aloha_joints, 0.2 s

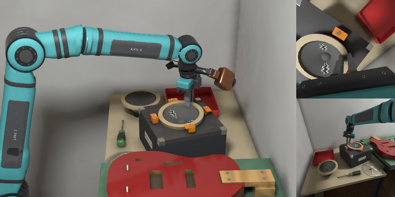R joints 21 8 94 6 74 41, 713 -233 931, 11 6 -99, 89 43 12, 13. Base. Camera -357 -1456 1814, 52 72 -47, 81 -59 -2
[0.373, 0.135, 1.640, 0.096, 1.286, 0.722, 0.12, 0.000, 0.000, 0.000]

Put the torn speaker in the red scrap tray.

[0.438, 0.068, 1.675, 0.274, 1.198, 0.606, 0.00, 0.000, 0.000, 0.000]
